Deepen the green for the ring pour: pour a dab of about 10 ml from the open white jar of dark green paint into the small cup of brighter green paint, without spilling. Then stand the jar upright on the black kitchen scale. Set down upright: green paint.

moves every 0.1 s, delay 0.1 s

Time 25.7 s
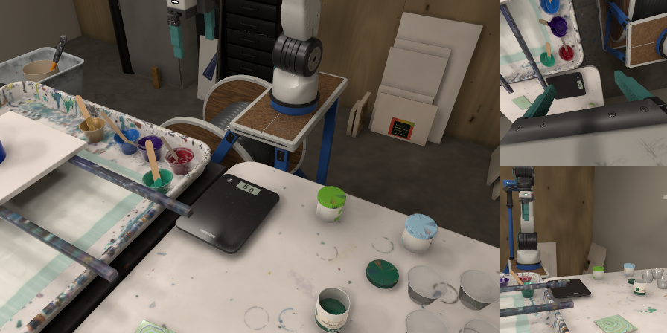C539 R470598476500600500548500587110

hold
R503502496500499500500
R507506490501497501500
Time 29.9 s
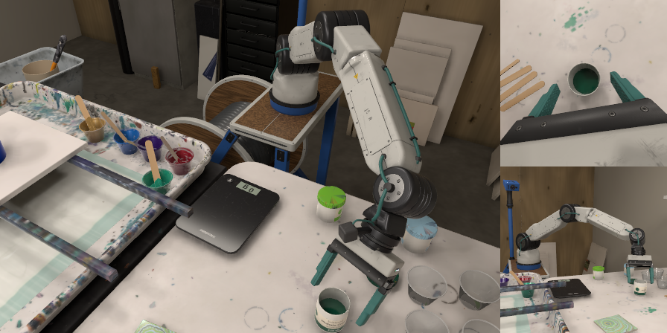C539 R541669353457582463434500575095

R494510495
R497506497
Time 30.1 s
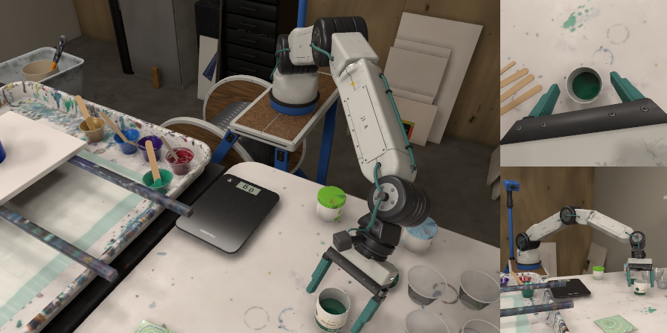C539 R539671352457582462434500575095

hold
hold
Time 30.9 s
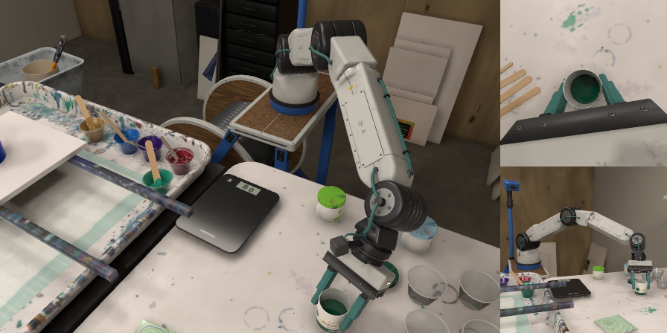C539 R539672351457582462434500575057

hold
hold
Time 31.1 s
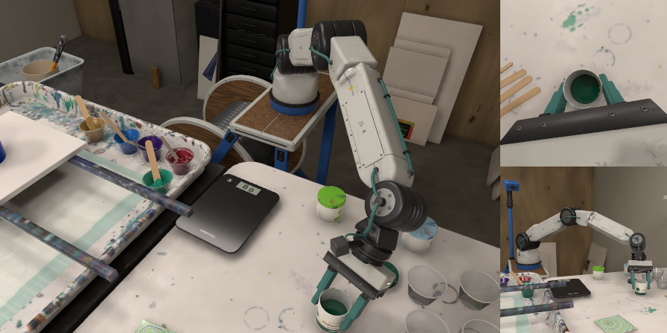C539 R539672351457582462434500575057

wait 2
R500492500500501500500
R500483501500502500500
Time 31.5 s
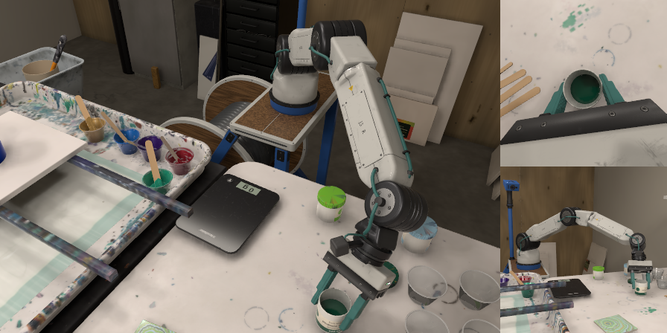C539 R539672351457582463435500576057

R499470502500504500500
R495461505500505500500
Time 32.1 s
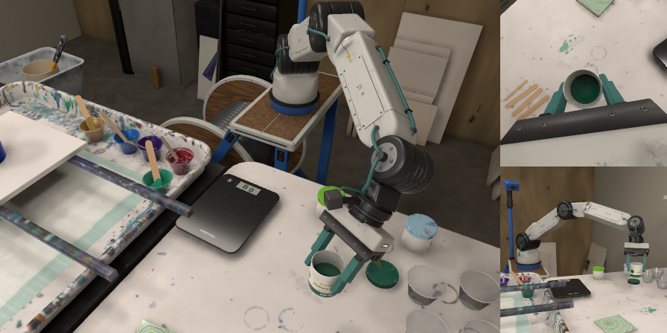C539 R532649358452582468446501584057

R462491538501510500500
R462497539501509500500
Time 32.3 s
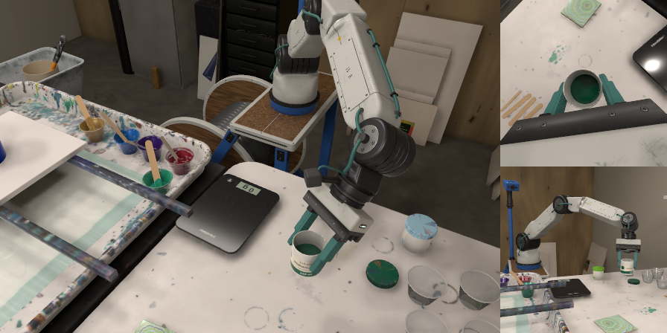C539 R524646366450582472452501588057

R462499539500509500500
R462499539500509500500
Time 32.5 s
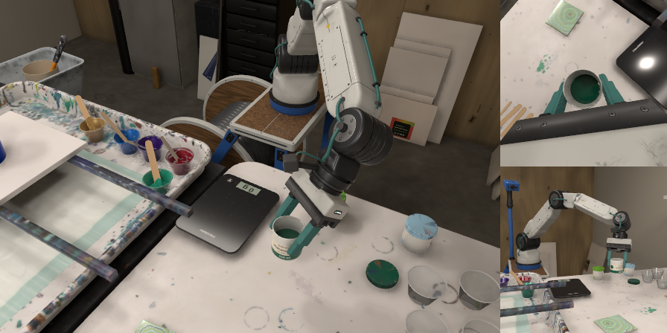C539 R515646375448582476458501591057

R462500539501509500500
R462500539501509500500
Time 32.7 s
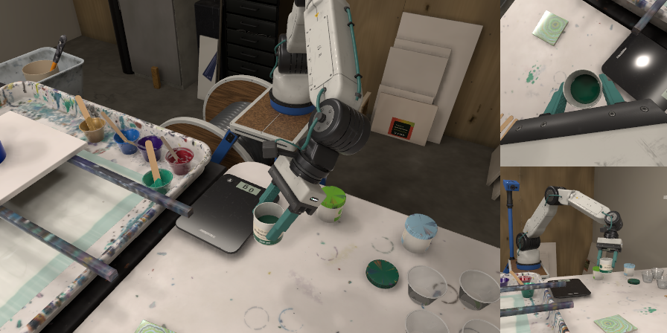C539 R504646386447582480466501594057

R462499539500509501500
R462499539500509501500
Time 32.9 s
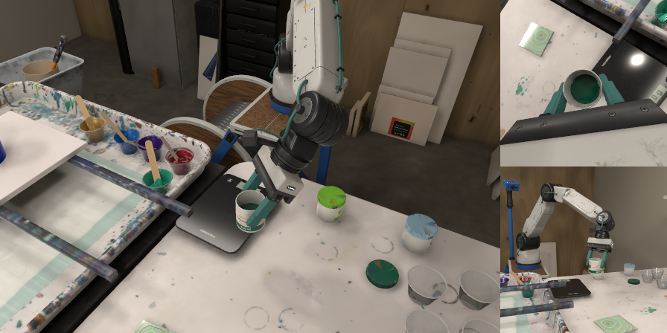C539 R498646392445582483471501596057

R462499539501509500500
R462499539501509500500
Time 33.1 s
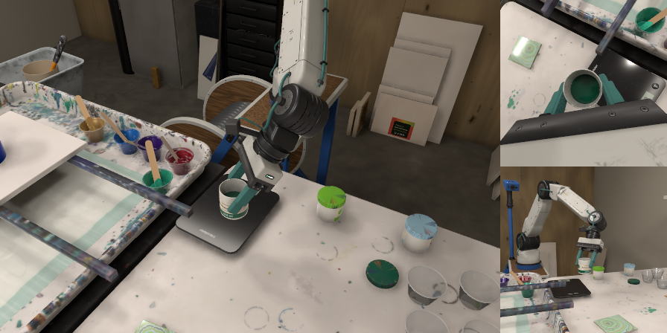C539 R489646401444582487478500597057

R462499539500509500500
R463499538500509500500
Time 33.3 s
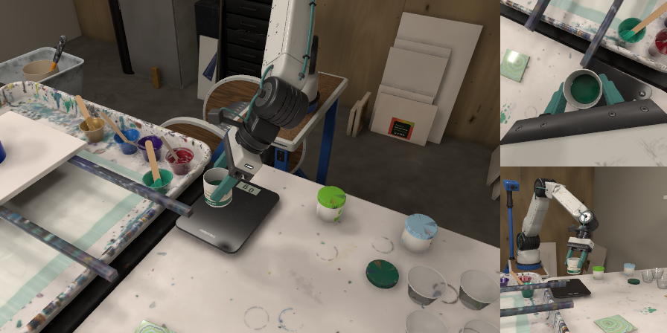C539 R478646412443582492486500599057

R466500535500508500500
R470500531500507500500
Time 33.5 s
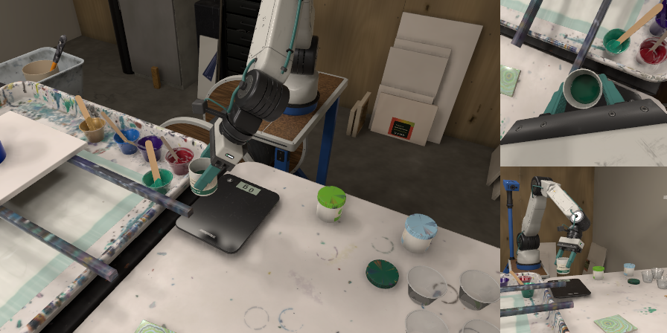C539 R472646418443582495491500600057

R479499523501505500500
R487499514501503500500
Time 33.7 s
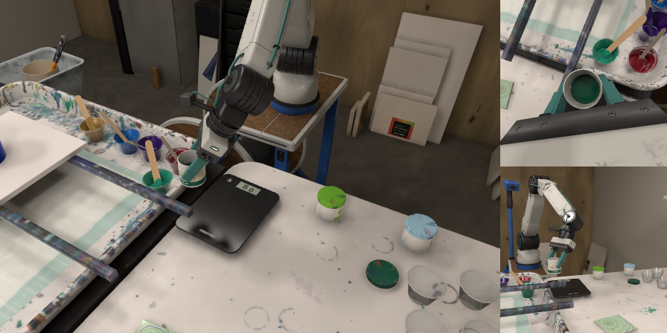C539 R466646424443582497496501600057

R493499507500502501500
R497500503
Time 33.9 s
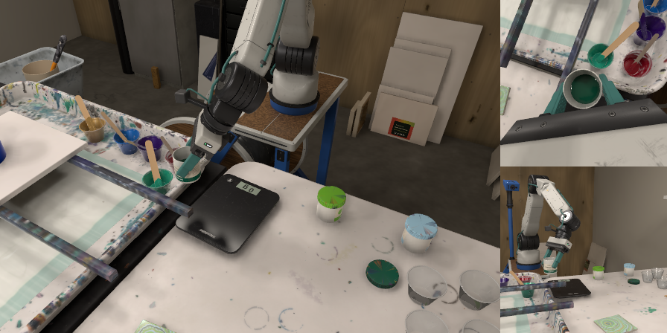C539 R463646427443582499498500600057

R500500501
hold
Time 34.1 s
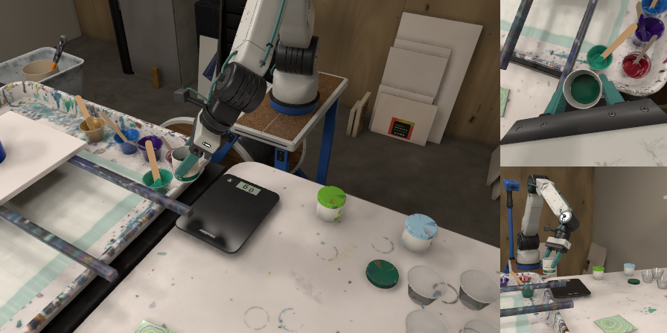C539 R463646427442582499498500600057

hold
hold
R499500501500500497500
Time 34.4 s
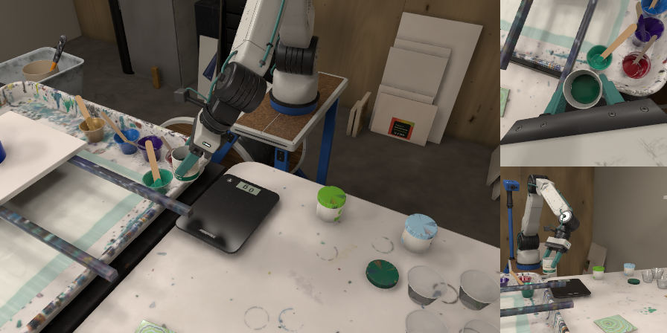C539 R463646427442582499498500600057

R498501502500500495500
R497502503500500492500
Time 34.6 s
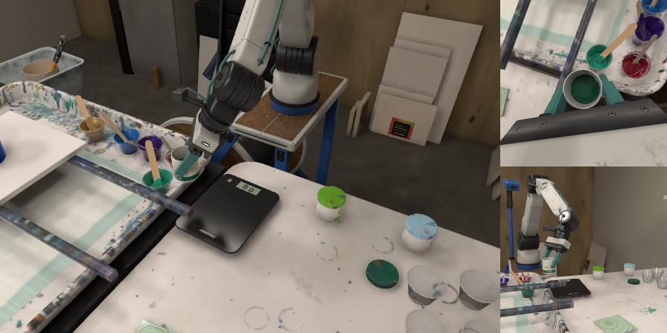C539 R463646428446584499498500600057

R496504505500500490500
R493505507500500488500
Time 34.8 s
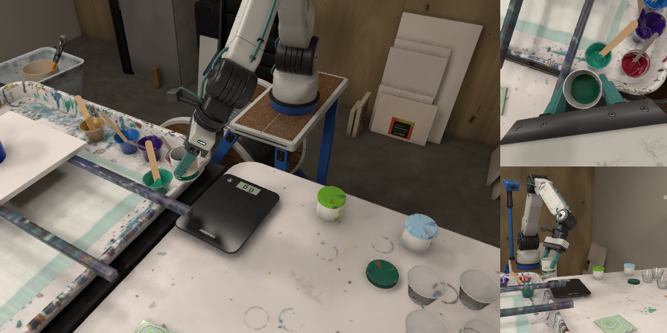C539 R462647429452588499498500600057

R492506507500500486500
R491506508500500485500
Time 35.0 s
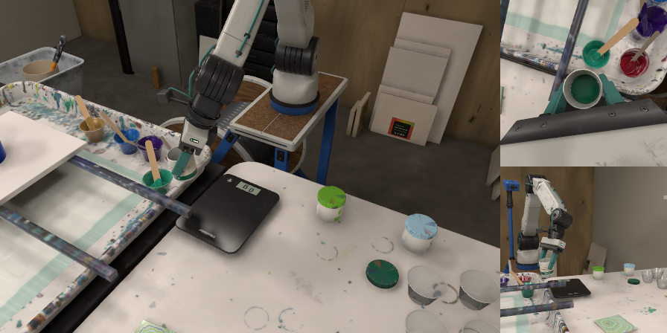C539 R460649430462592499498500600057

R490507509500500486500
R490507509500500486500
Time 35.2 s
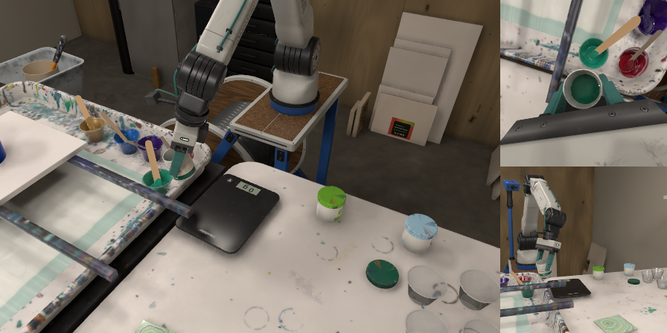C539 R458650432472596499498500600057

R490508509500500486500
R490508508500500486500
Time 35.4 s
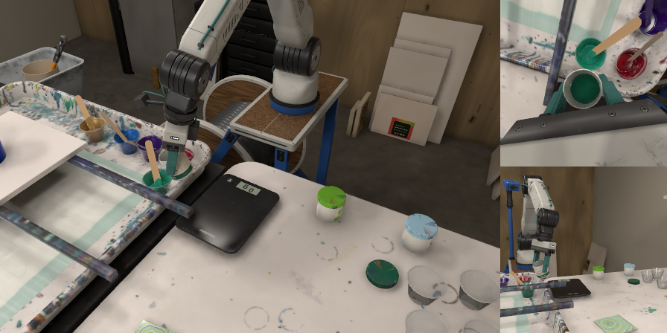C539 R456651434480598499498500600057

R491507507500500486500
R492507507500500486500
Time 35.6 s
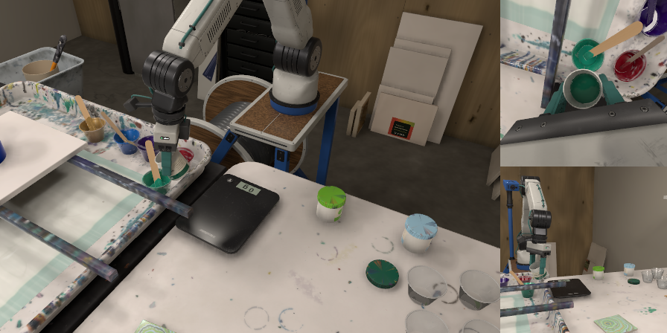C539 R454654436494600499498500600057

R493506506500500486500
R496504504501500485500
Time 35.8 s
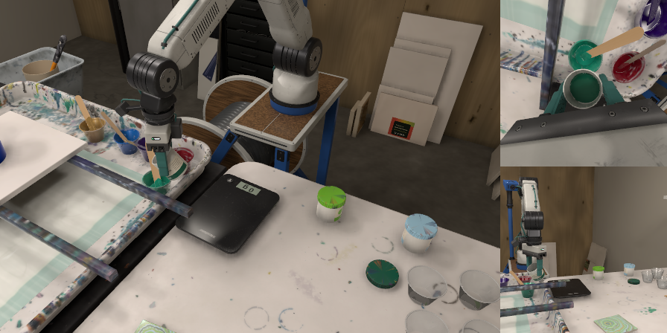C539 R452655437502600499498501600057

R498503503501500483500
R499503501500500483500
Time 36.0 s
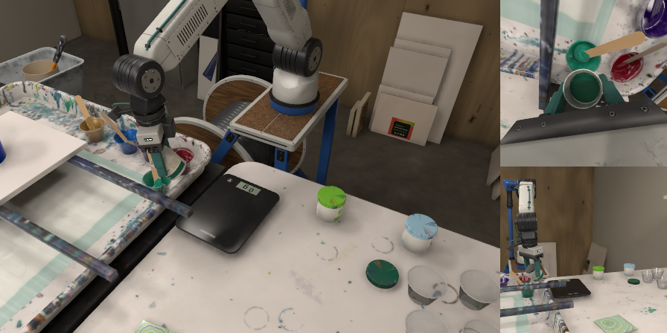C539 R452656438517598501498500600057

R500502501500500484500
R501501500500500486500
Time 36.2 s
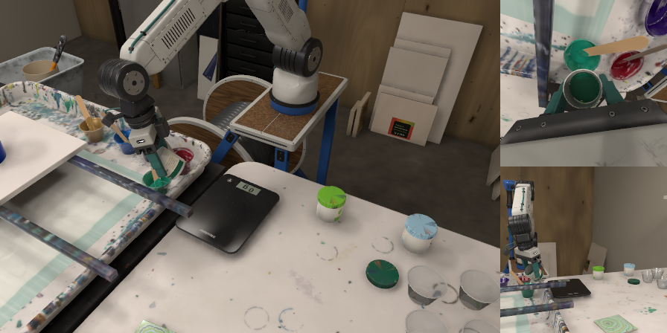C539 R452656438529596501498500600057

R500501500500500487500
R500501500500500489500
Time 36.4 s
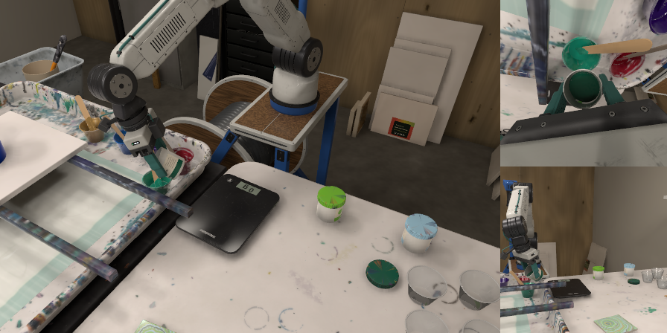C539 R452657438537593500498500600057

R500501501500500491500
R500501500500500493500
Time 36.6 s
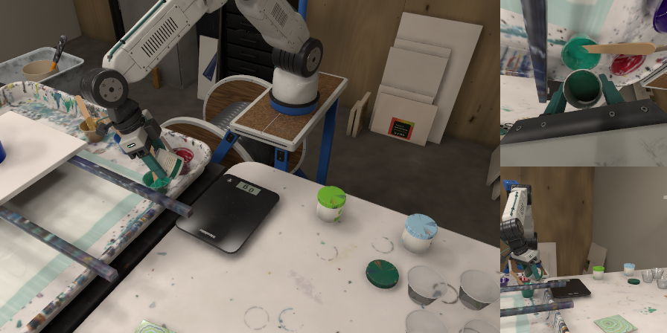C539 R452657438544590501498500600057

R500501500500500495500
hold
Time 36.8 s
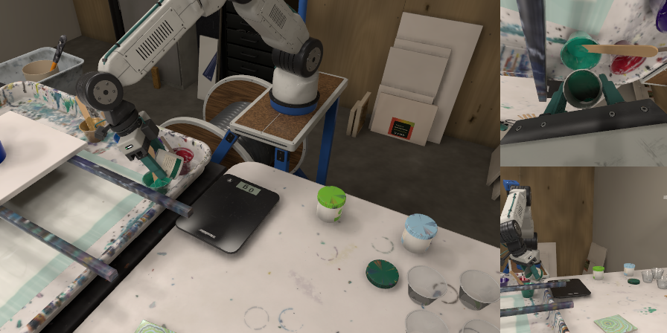C539 R452657438548588501498500600057

R500500500500500499500
hold
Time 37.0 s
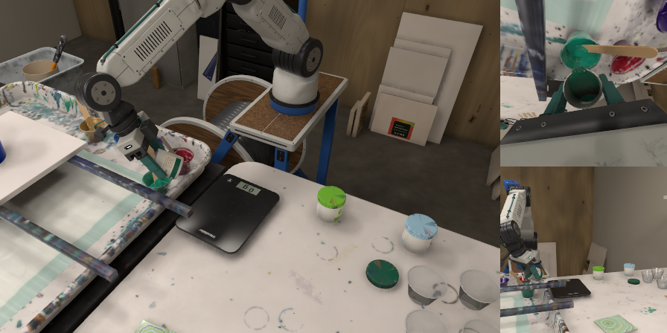C539 R452657438549587501498500600057

hold
hold
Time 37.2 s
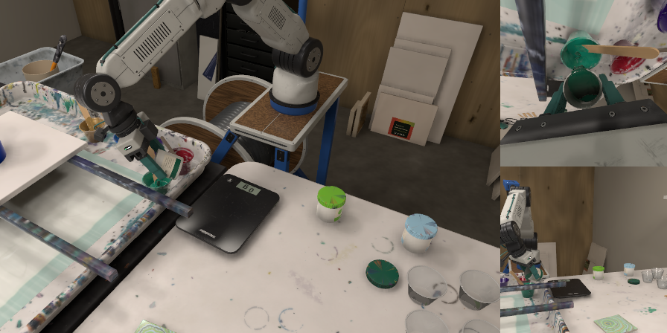C539 R452657438550587501498500600057

hold
hold
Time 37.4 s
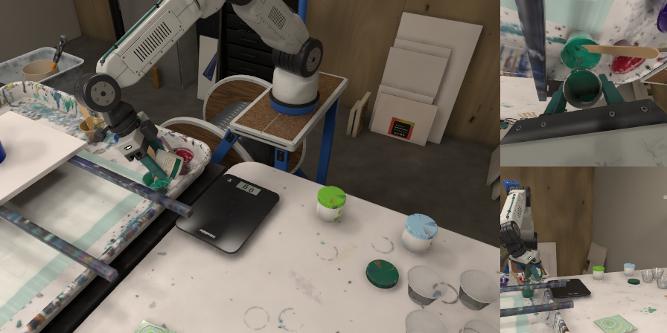C539 R452657438550587501498500600057

hold
hold
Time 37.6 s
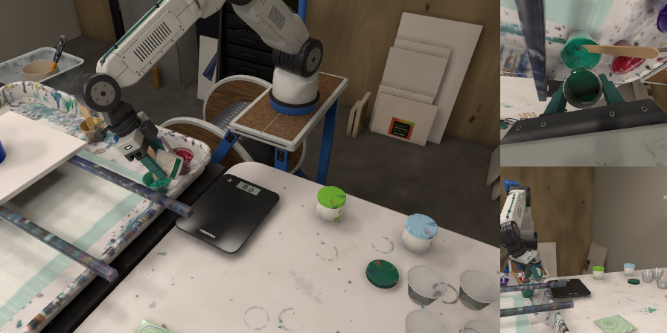C539 R452657438550587501498500600057

hold
hold
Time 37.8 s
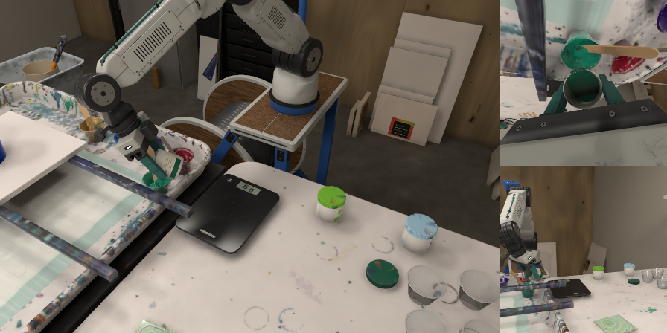C539 R452657438550587501498500600057

hold
hold
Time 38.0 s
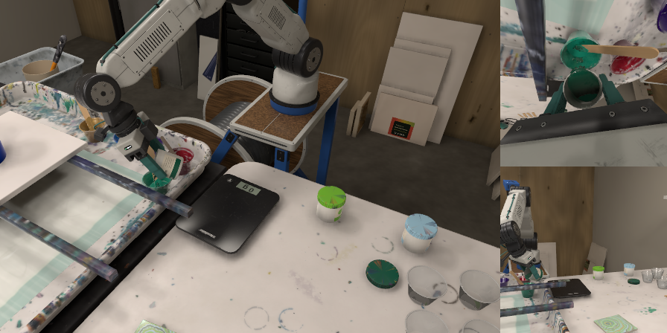C539 R452657438550587501498500600057

hold
hold
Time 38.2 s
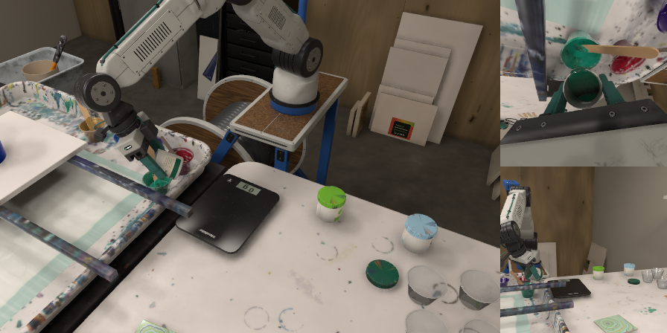C539 R452657438550587501498500600057

hold
hold
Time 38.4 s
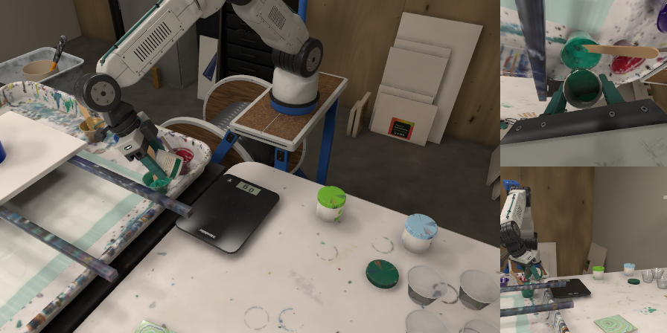C539 R452657438550587501498500600057

hold
hold
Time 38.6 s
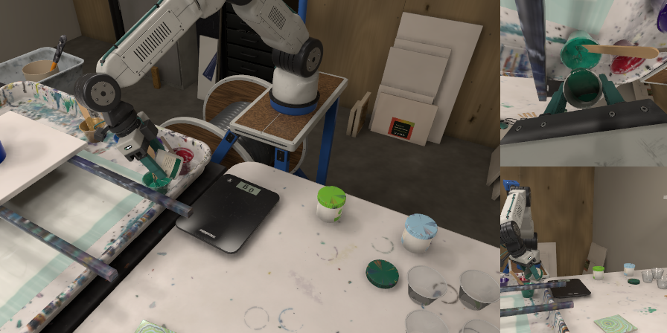C539 R452657438550587501498500600057

hold
hold
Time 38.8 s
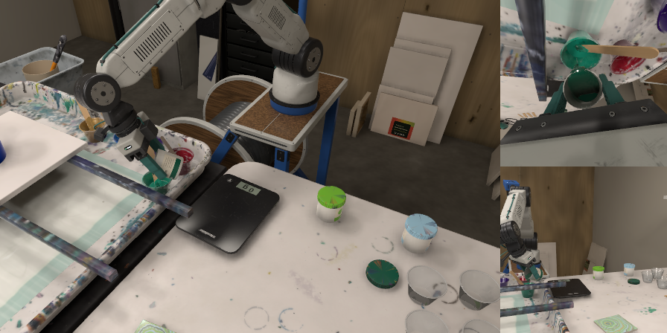C539 R452657438550587501498500600057

hold
hold
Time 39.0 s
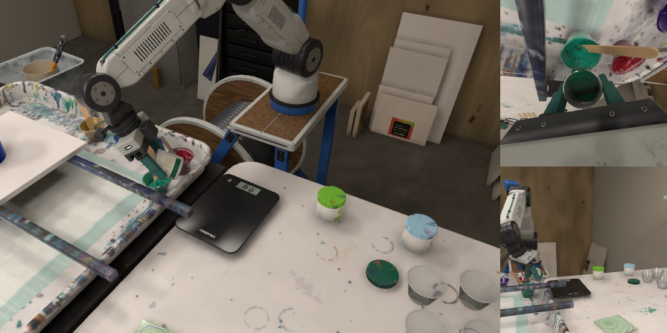C539 R452657438550587501498500600057

hold
hold
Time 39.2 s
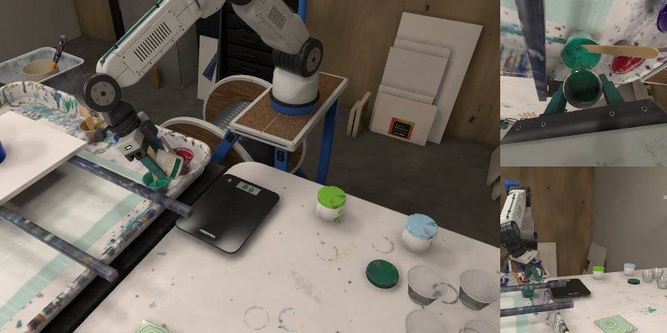C539 R452657438550587501498500600057

hold
hold
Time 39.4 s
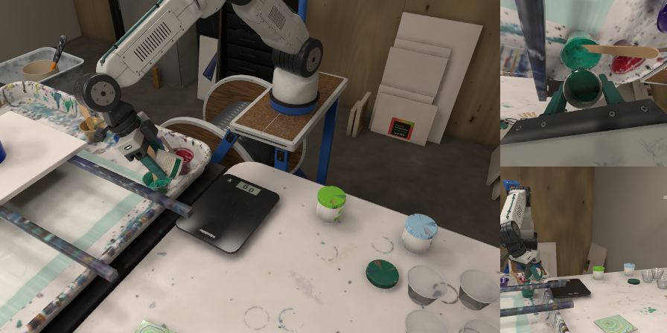C539 R452657438550587501498500600057

hold
hold
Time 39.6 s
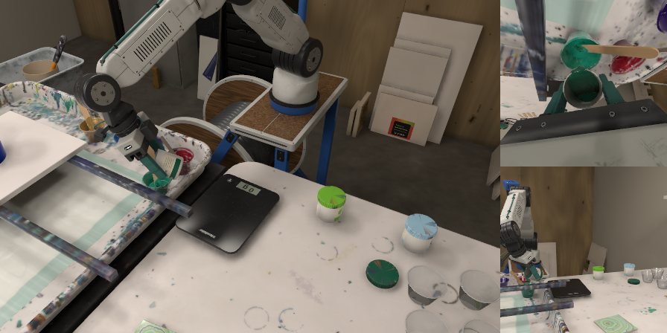C539 R452657438550587501498500600057

hold
R500499501500500503500
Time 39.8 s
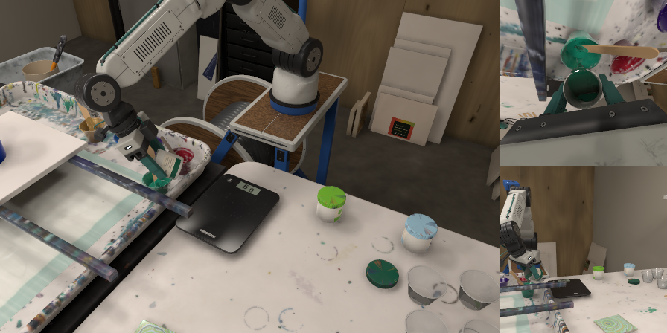C539 R452657438550587501498500600057

R500499500500500506500
R500498500500500511500
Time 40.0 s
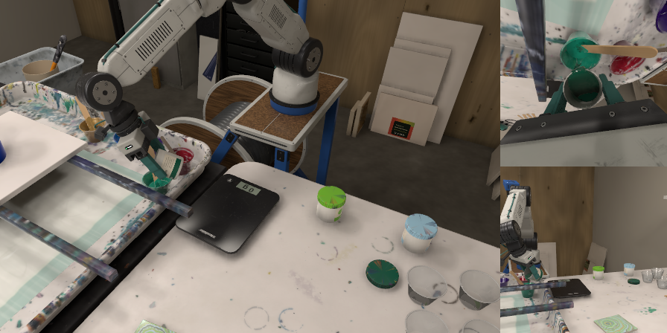C539 R452657438546589501498500600057

R500497500500500514500
R500496500500500516500
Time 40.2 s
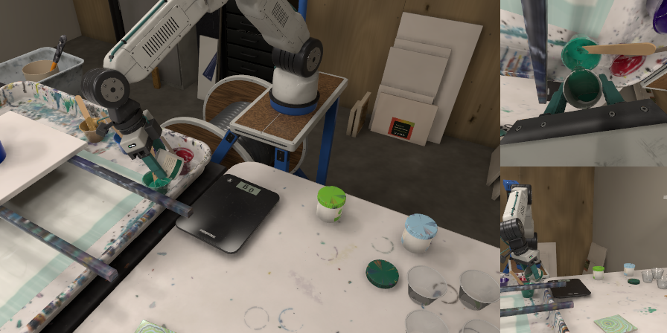C539 R452657438539592501498500600057

R499498500500500517500
R499498500500500517500
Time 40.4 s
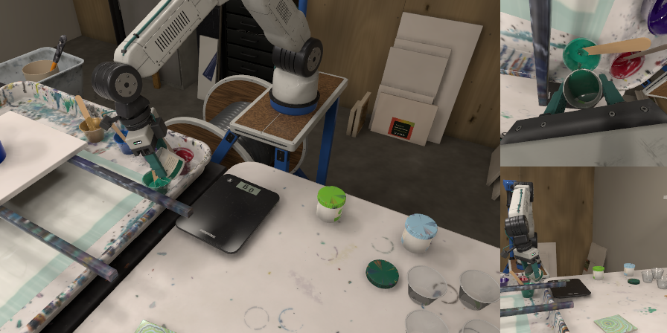C539 R451656438524597500498500600057

R498498501500500517500
R498498500500500517500
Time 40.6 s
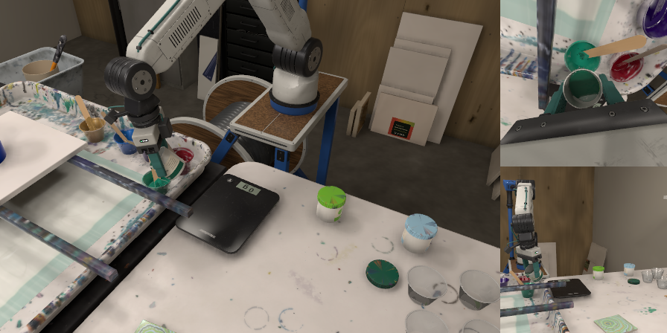C539 R451656438511599500498500600057

R498498500500500517500
R498498500500500517500
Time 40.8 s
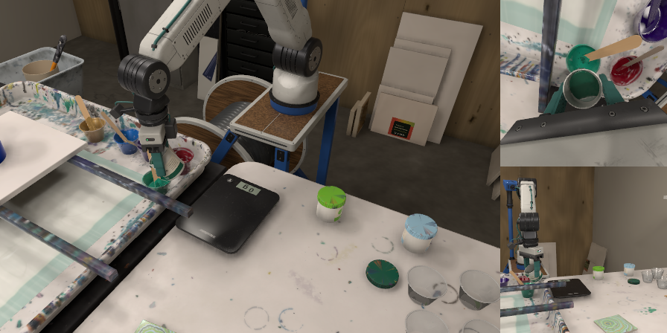C539 R450656438498600500498500600057

R497496501500500517500
R497493500500500517500
